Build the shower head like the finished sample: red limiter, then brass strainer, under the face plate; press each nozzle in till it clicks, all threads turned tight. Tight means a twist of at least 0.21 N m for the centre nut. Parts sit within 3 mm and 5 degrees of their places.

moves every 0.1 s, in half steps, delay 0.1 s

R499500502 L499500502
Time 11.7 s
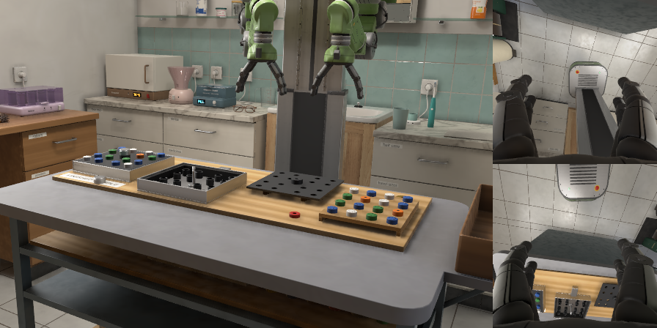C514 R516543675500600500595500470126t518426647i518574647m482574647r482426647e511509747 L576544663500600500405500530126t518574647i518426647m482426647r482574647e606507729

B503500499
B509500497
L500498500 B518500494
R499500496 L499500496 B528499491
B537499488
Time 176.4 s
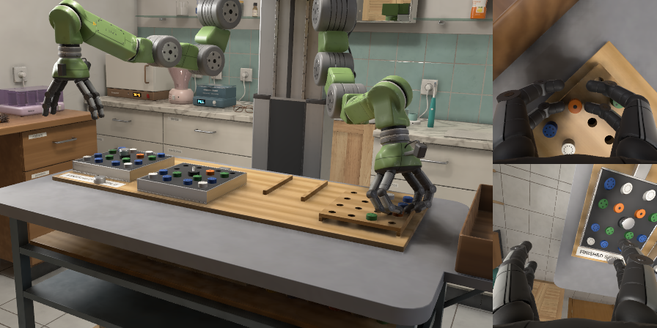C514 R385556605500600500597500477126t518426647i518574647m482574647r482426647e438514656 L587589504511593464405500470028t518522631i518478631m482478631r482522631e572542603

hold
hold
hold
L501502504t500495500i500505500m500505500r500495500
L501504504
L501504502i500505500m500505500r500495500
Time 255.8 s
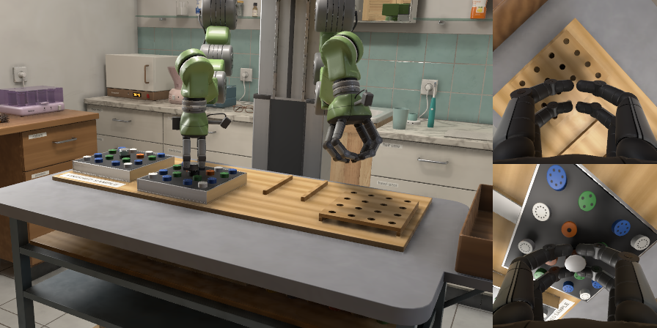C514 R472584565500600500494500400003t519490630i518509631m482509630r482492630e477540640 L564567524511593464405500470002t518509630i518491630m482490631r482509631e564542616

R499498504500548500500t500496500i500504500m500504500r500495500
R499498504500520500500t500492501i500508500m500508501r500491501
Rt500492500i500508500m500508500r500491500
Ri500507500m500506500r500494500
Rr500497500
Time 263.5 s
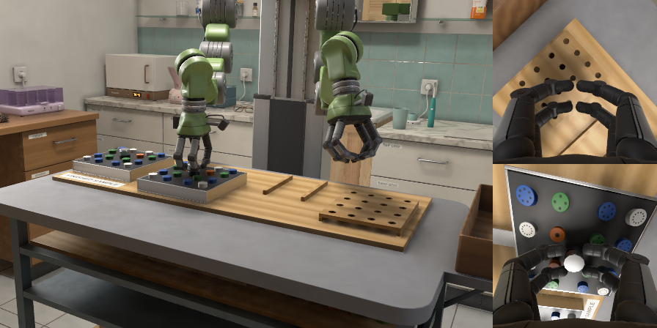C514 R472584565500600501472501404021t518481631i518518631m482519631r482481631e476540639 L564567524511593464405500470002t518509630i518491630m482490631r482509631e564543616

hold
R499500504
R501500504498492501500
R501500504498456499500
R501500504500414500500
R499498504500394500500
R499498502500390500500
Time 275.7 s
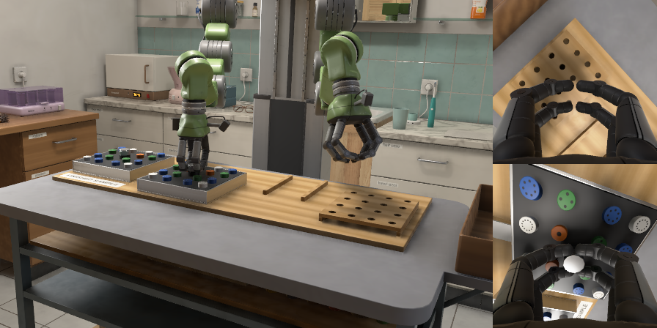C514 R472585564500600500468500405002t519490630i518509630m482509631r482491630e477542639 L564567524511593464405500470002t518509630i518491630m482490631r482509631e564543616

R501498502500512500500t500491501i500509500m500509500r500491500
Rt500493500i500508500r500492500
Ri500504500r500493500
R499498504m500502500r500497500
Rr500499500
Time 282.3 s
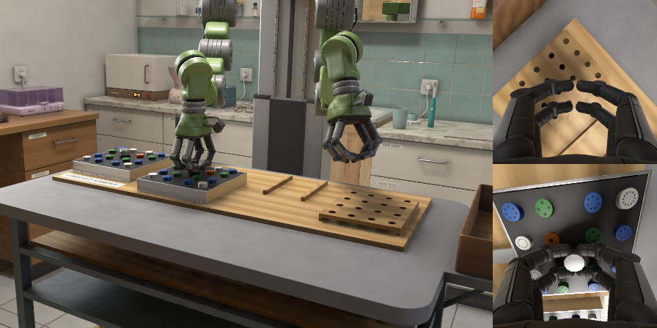C514 R472585565500600500447500415007t519487629i518511630m482509630r482492630e477542640 L564567524511593464405500470002t518509630i518491630m482490631r482509631e564543616

Rt500495500i500506499m500507499r500492499
Rt500495501i500508500m500509500r500490500
Rt500497501i500508500r500490500
Ri500503501m500503501r500495501
Rr500499501
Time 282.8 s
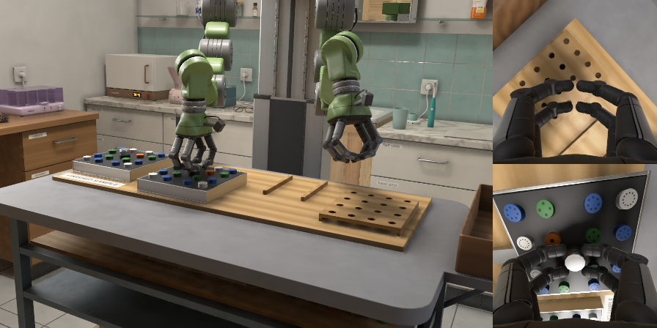C514 R472584565500600500447500415022t519481630i518519630m482519630r482481630e477542640 L564567524511593464405500470002t518509630i518491630m482490631r482509631e564543616

Rr500501501
hold
Rr500501500
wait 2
R499498502500498500500
R499498502500468500500
R501498502500428500500
R501498502500402500500
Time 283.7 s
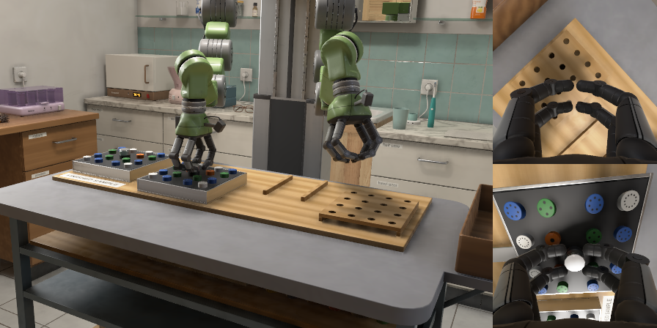C514 R472585565500600500461500408021t519481630i518519631m482519631r482481631e477541640 L564567524511593464405500470002t518509630i518491630m482490631r482509631e564543616

R499498502500394500500
R499498504500394500500
R499498504500394500500
R499498502500394500500
R499498502500394500500
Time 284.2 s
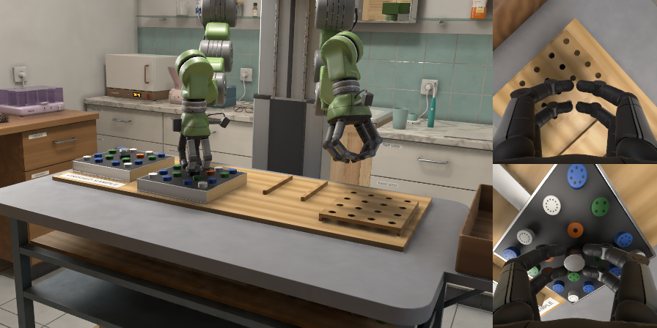C514 R472585565500600500553500415021t519481630i518519631m482519631r482481631e477539640 L564567524511593464405500470002t518509630i518491630m482490631r482509631e564543616

R499498504500394500500
R499498504498392499500
R499498502498394499500
R499498502500394500500
R499498504500394500500
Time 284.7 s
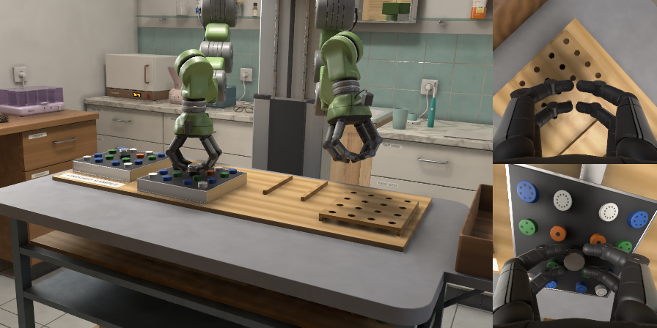C514 R472584565500600500600500495021t519481630i518519631m482519631r482481631e477538640 L564567524511593464405500470002t518509630i518491630m482490631r482509631e564543616

R499498502500394500500
R499498504499394502500
R501498504500394500500
R499498504500394500500
R499498502500394500500
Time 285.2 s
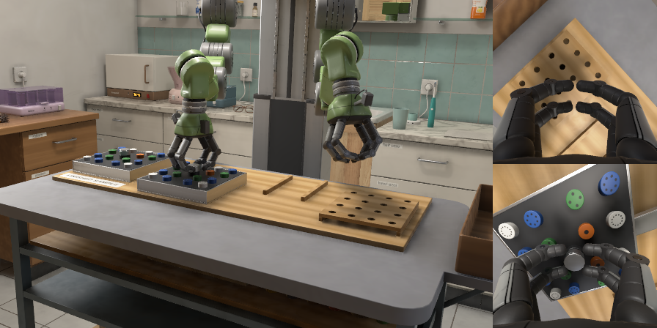C514 R472584565500600500560500580021t519481630i518519631m482519631r482481631e477535641 L564567524511593464405500470002t518509630i518491630m482490631r482509631e564543616

R499500502500394500500
R499498502498394499500
R499498504498394499500
R499498504500394500500t500501500i500499500m500499500r500501500
R499498504500394500500t500505500i500495500m500495500r500505500
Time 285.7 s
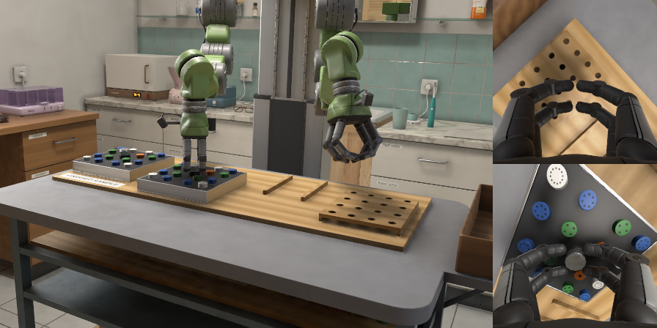C514 R472585565500600500468500595021t519481630i518519631m482519631r482481631e477532641 L564567524511593464405500470002t518509630i518491630m482490631r482509631e564543616

R499498502500394500500
R499500502500424500500t500504500i500495500m500495500r500505500
R499498502500466500500t500503500i500495500m500495500r500505500
Ri500495500m500496500r500505500e499490502
Rt500503500i500499500m500499500
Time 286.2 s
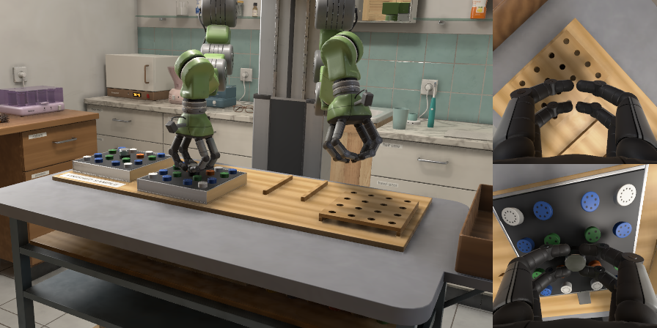C514 R472584565500600500418500557009t519487631i518513631m482512631r482488631e477530641 L564567524511593464405500470002t518509630i518491630m482490631r482509631e564543616

Rt500499499i500498498m500498498r500502498
Rt500502498i500494496m500493496r500506496
R499498502498532499500t500503496i500491494m500490494r500509494
R499498502498574499500t500504498i500491496r500509496
R499496502500602500500t500504498i500491496m500490495r500508496
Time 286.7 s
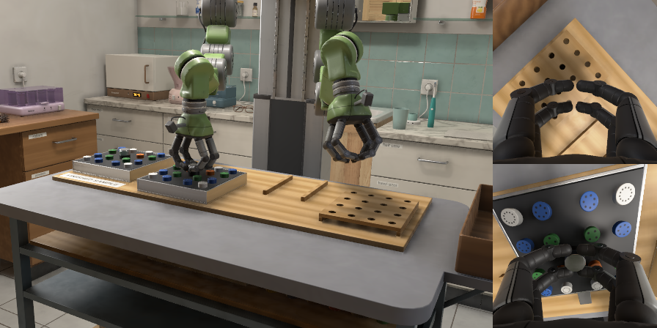C514 R472585565500600500428500569004t519490628i518509629m482510630r482491629e477531642 L564567524511593464405500470002t518509630i518491630m482490631r482509631e564543616

R502496501500610500500t500505498i500491496m500490495r500508496
R502496501500608500500i500490494m500489493r500510494
R500496500500608500500t500505497
R500496500500610500500m500490494r500508495
R499494502500610500500i500491495r500507496
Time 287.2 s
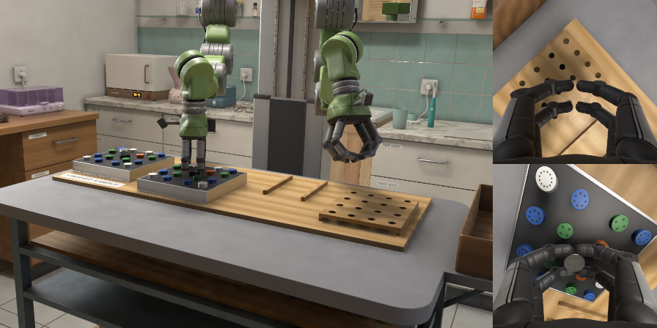C514 R472585565500600500517500598002t519490629i518508629m482509629r482493629e477534641 L564567524511593464405500470002t518509630i518491630m482490631r482509631e564543616

R499494502498608499500t499504498i500492495m500491495r500506496
R500494500498608499500i500493496m500492496
R499494502500610500500t500503498m500493496r500505496
R499496502500610500500i500494497r500505497
R499496502500608500500i500495497m500494496r500504497
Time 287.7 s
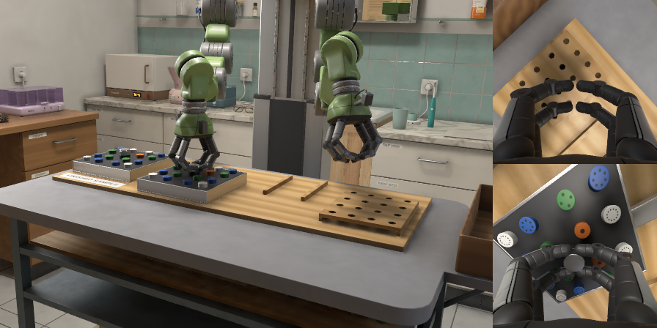C514 R472585565500600500592500539002t519489629i518508629m482508630r482493629e477537641 L564567524511593464405500469002t518509630i518491630m482490631r482509631e564543616

R499494502500608500500m500495497
R498494501500610500500i500496497
R499494504498608499500t499503498r500504497
R499494504498576499500i500496498m500496498
R499494504500534500500t500502499
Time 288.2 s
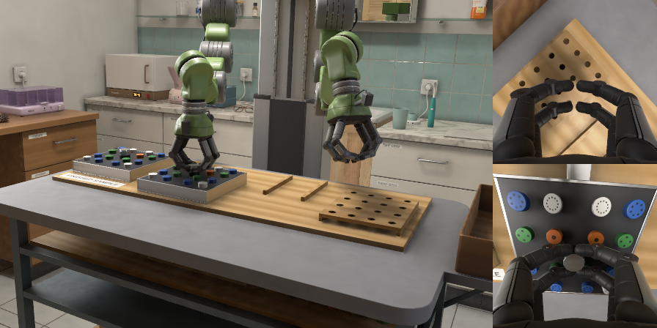C514 R472585565500600500585500447003t519489629i518508629m482509630r482493629e477539640 L564567524511593464405500470002t518509630i518491630m482490631r482509631e564543616

Rt500502499i500498499m500497498r500502498
Ri500497498m500496498
Rm500497498
R499496504500522500500i500497498
R499496504500552500500
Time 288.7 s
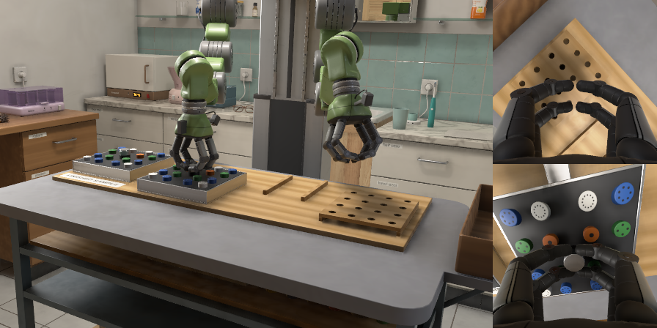C514 R472585565500600500579500439003t519489629i518509630m482509630r482492630e477539640 L564567524511593464405500470002t518509630i518491630m482490631r482509631e564543616

R499496504500550500500
Rr500503498
hold
hold
R501496504498532501500t500503498i500496498m500496498
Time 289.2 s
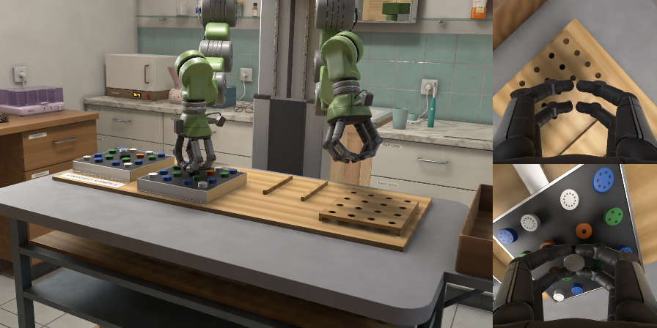C514 R472585565500600501561500421004t519489629i518509630m482509630r482492630e477540640 L564567524511593464405500470002t518509630i518491630m482490631r482509631e564543616

R501496504498558501500i500495497r500504497
R501496504500544500500i500496498
Ri500495497
R501494504500504500500t500504498m500495497r500505497
Ri500494496m500494497r500505496
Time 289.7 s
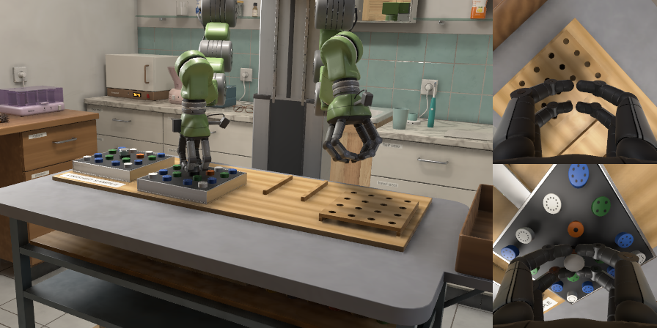C514 R472585565500600500537500407003t519489629i518509630m482509630r482492630e477540640 L563567524511593464405500470002t518509630i518491630m482490631r482509631e564543616

hold
R501496504500502500500t500503498i500495497m500495497r500504497
R501496504500520500500
R501494504500536500500t500502498m500496498
R501494504498528499500i500496498
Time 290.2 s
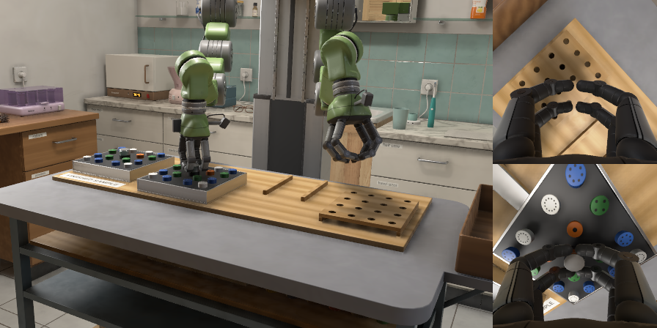C514 R472585565500600500527500404003t519490629i518509630m482509630r482492629e477540640 L564567524511593464405500470002t518509630i518491630m482490631r482509631e564543616

Rr500503498
hold
Rt500503498i500495497r500504497
R501496502500502500500m500495497
R501496502500518500500
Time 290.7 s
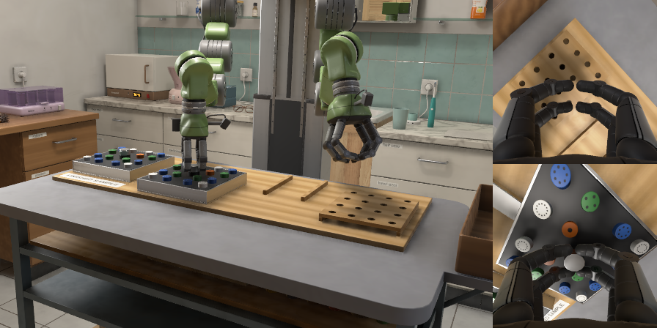C514 R472585564500600500518500402003t519490629i518508630m482508630r482492630e477541640 L564567524511593464405500470002t518509630i518491630m482490631r482509631e564543616

R501496504500530500500m500496498
R501494504500524500500
hold
hold
hold
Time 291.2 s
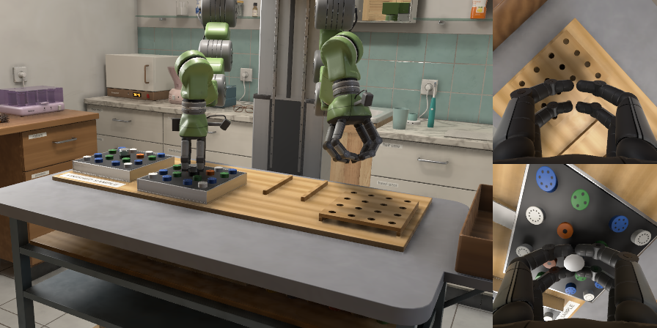C514 R472585565500600500503500400002t519490629i518508630m482509630r482492630e477541640 L564567524511593464405500470002t518509630i518491630m482490631r482509631e564543616

R501496504500518500500
R501496504500532500500
R501494504500524500500
R501496502500510500500
hold
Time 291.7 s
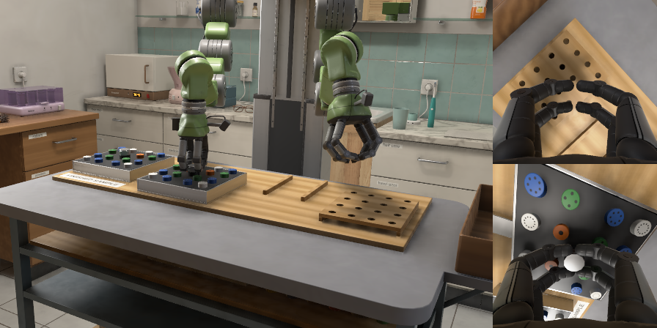C514 R472585565500600500488500401002t519490629i518508629m482508630r482492630e477541640 L564567524511593464405500470002t518509630i518491630m482490631r482509631e564543616

hold
R501494504500516500500
R501494504500532500500
R501496504498526499500
hold
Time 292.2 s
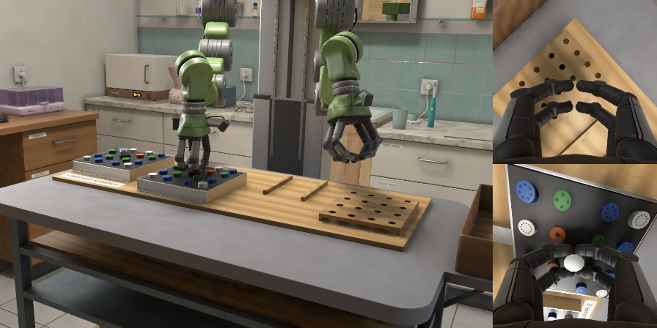C514 R472585565500600500473500404002t519490629i518508629m482509630r482492630e477541640 L564567524511593464405500470002t518509630i518491630m482490631r482509631e564543616

R501494504500502500500
hold
hold
R501494502500518500500
R501494502500532500500
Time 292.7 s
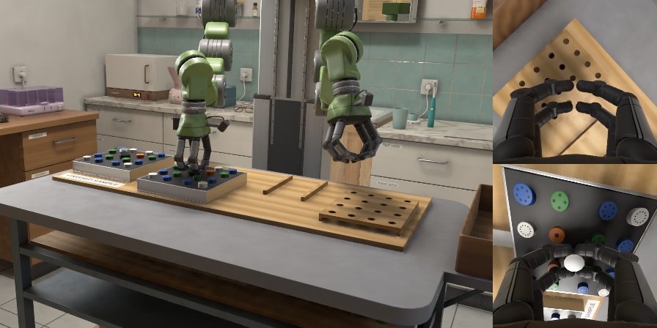C514 R472585565500600500468500405002t519490629i518508629m482509630r482493630e477541640 L564567524511593464405500470002t518509630i518491630m482490631r482509631e564543616

R501494502500526500500t499504499i500495498m500494498r500506497
hold
hold
R501496502i500496498m500494497r500504497
R501496502500498500500t500503498i500498499m500496498r500502498
R501496502500492500500t500502499i500499500m500497499r500501499
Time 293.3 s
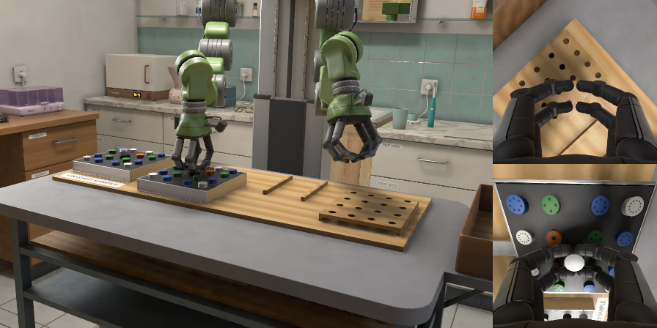C514 R472585565500600500458500409003t518489630i518508630m482509631r482493630e477541639 L564567524511593464405500470002t518509630i518491630m482490631r482509631e564543616

R501496502500488500500m500498499r500500499
R501496502500490500500t500501500i500499500m500499500
Rt500499500i500500499m500501500r500501500
Rt500498500i500501500m500502500r500499500
Rt500498500i500502500m500503500
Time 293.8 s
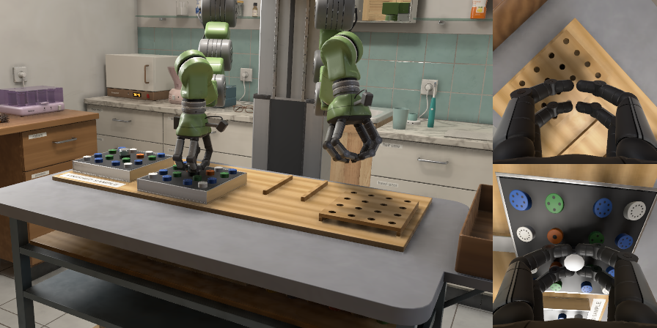C514 R472585565500600500464500407005t518488631i518509631m482510631r482492631e477541639 L564567524511593464405500470002t518509630i518491630m482490631r482509631e564543616

Rt500497499i500502499m500503499r500498499
Rt500494500i500507500m500507500r500493499
Rt500491500i500512500m500509500r500487499
Rt500494500i500511500m500507500r500487499
Rt500498500i500505500
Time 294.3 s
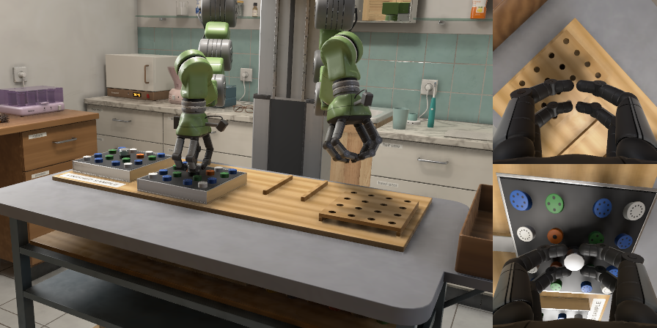C514 R472584564500600500464500407022t518480630i518518631m482518631r482482630e477541639 L564567524511593464405500470002t518509630i518491630m482490631r482509631e564543616

R499500504t500501500r500498500
Ri500499500r500502501
Ri500499500
hold
Rr500501500
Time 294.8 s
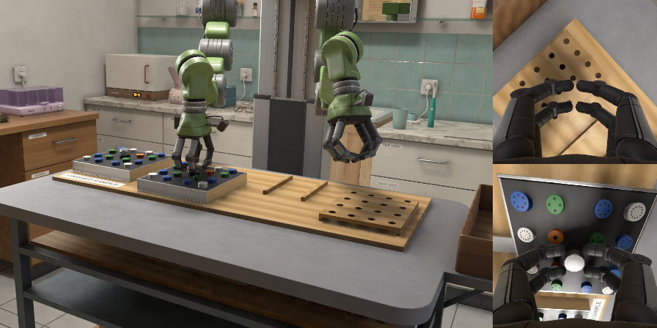C514 R472585565500600500464500407024t518480630i518520631m482520631r482480631e477541639 L564567524511593464405500470002t518509630i518491630m482490631r482509631e564543616

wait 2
R499478504t500494500i500506500m500506500r500494500e500506492 Le498510493
R499454504t500488501i500511500m500511500r500489500
R499428504t500488501i500512501m500512501r500488501
R495410509t500493501m500508501r500492501
R481416530i500504501
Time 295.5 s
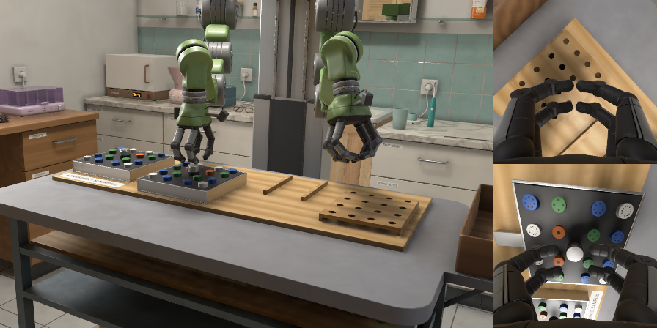C514 R472574565500600500464500407046t518468631i518531631m482531631r482469631e476536637 L564567524511593464405500470002t518509630i518491630m482490631r482509631e564544615

R465432552500500500500
R455454568
R451474573
R457488560
R469492541
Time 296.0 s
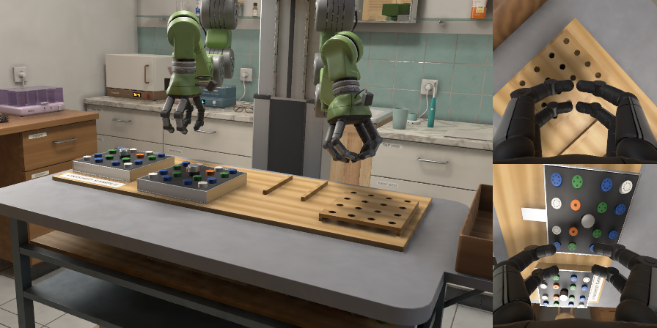C514 R462561579500600499464500407050t518467632i518533632m482533632r482467632e473527652 L564567524511593464405500470002t518509630i518491630m482490631r482509631e564544615

R485494521e496480520 Le499502498
R495496509
R499498502
hold
R499498502500498500500t500503499i500497499m500497499r500503499
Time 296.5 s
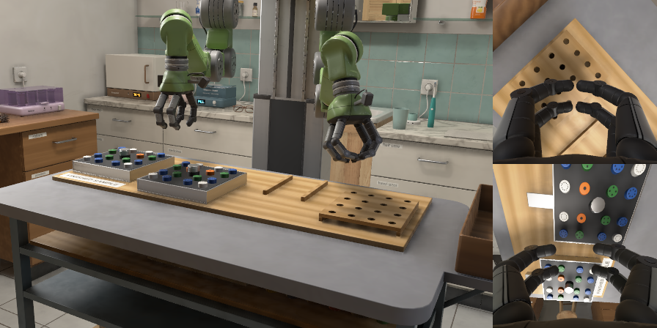C514 R459561583500600500464500407050t518467632i518533632m482533632r482467632e472524654 L564567524511593464405500470002t518509630i518491630m482490631r482509631e564544615

R502502501500490500500t500509499i500492499m500492499r500508499
R504504495500482500500t500501500i500498500m500498500r500502500
R507508490500474500500t500507497i500489496m500489496r500511496
R510510488500466500500t500505499i500496499m500496499r500504499
R512510487498462499500t500505500i500495500m500495500r500505500
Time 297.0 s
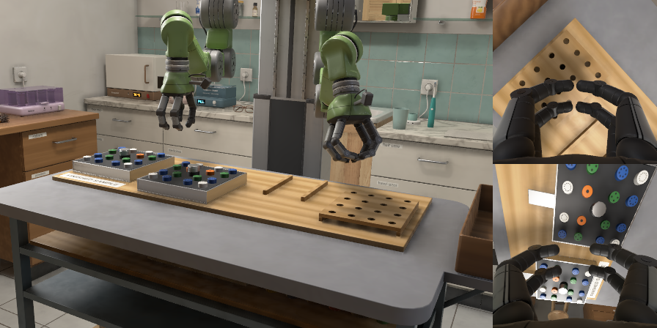C514 R460562581500600501478501402034t518474630i518525630m482525630r482475630e473524653 L564567524511593464405500470002t518509630i518491630m482490631r482509631e564544615

R510510486498462499500
R510510488500462500500t500498500i500498500m500498500r500502500
R510510488500462500500t500505497i500489495m500489495r500511495
R510512488498462499500t500500499i500499500m500498500r500502500
R510510486498462499500t500501501i500502501m500502501r500498501
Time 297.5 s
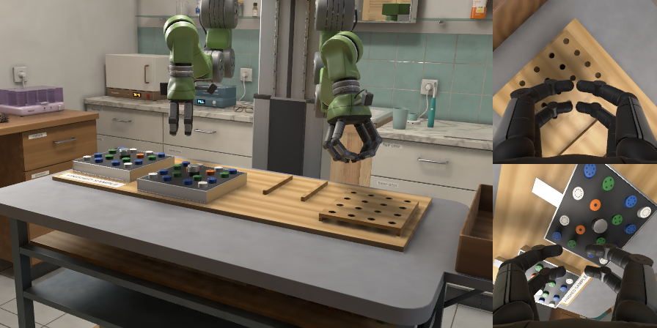C514 R463565577500600500513500401022t518479629i518517628m482517628r482483628e474525650 L564567524511593464405500470002t518509630i518491630m482490631r482509631e564544615

R510510486500462500500
R510510488500462500500i500503501r500497501
R510510488498462499500
R510510488498462499500
R510510486500462500500
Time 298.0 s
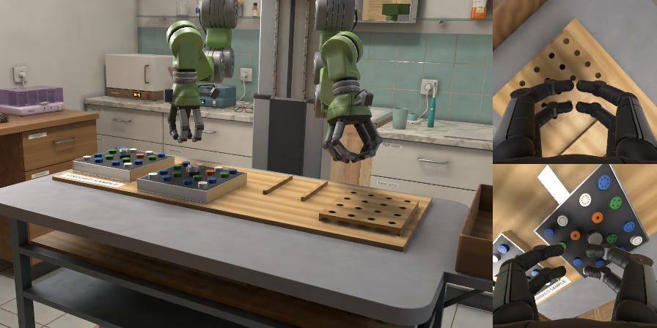C514 R466568573500600500547500412028t518478631i518522630m482521630r482478630e475525647 L564567524511593464405500470002t518509630i518491630m482490631r482509631e564544615

R510512486500462500500
R510510486498462499500
R510510488498462499500
R510510488498464501500
R510510488499464502500
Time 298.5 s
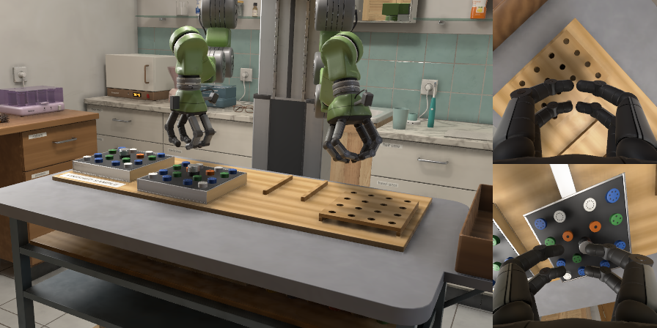C514 R469571569500600500574500433028t518478631i518522630m482522630r482478630e476524644 L564567524511593464405500470002t518509630i518491630m482490631r482509631e564544615

R510510488500462500500
R508510488500464500500
R506518493500474500500
R503526497498484499500
R502534501
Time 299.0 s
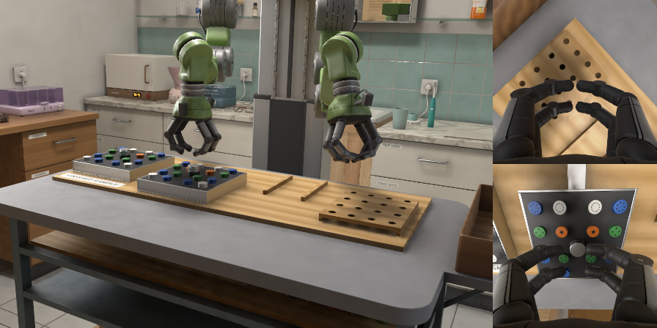C514 R471575565500600501590501456028t518478631i518522630m482522630r482478630e477523642 L564567524511593464405500470002t518509630i518491630m482490631r482509631e564544615

R499536502
R499532502
R499526502
R499514504
R499504504
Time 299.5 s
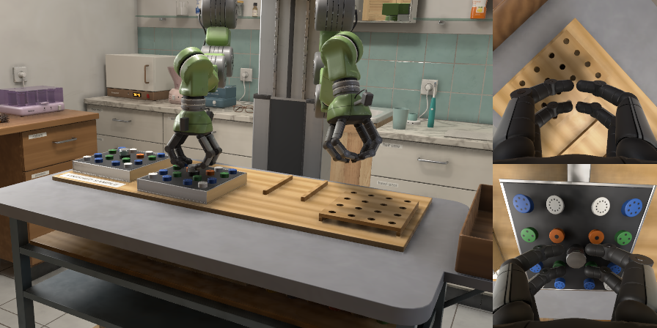C514 R471584565500600500591500459028t518478631i518522630m482522630r482478630e477528642 L564567524511593464405500470002t518509630i518491630m482490631r482509631e564544615

hold
hold
R501498502
R504498501t500504500i500498500m500498500r500502500
R504498501500504500500t500506500i500495500m500496500r500505500
R501500502500506500500m500496500
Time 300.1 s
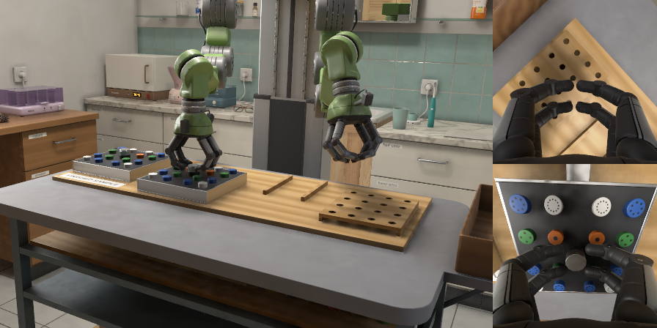C514 R472584565500600500591500459025t518480631i518521630m482521630r482479630e477528642 L564567524511593464405500470002t518509630i518491630m482490631r482509631e564544615

R499500504500506500500t500503500i500495500m500496500r500505500
Rt500502500i500495500m500496500r500505500
Rt500502500i500495500m500496500r500505500
Rt500503500i500495500m500496500r500505500
Rt500503500i500495500m500496500r500504500
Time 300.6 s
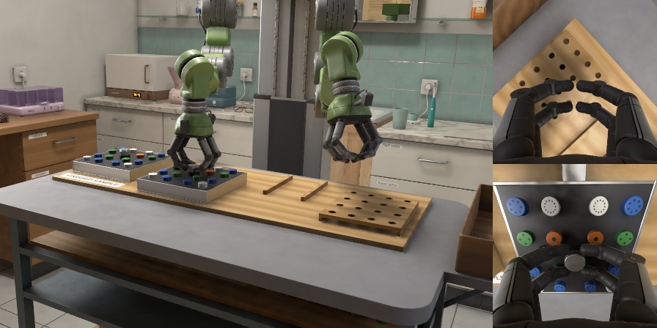C514 R472585565500600500590500456012t518486631i518513630m482515630r482487630e477528642 L564567524511593464405500470002t518509630i518491630m482490631r482509631e564544615

Rt500504500m500495500r500499500
Rt500500499i500499499m500499499r500502499
Rt500503497i500493496m500493496r500508495
Rt500506495i500488492m500489492r500514492
R499498504500504500500t500507495i500487492m500487492r500516491
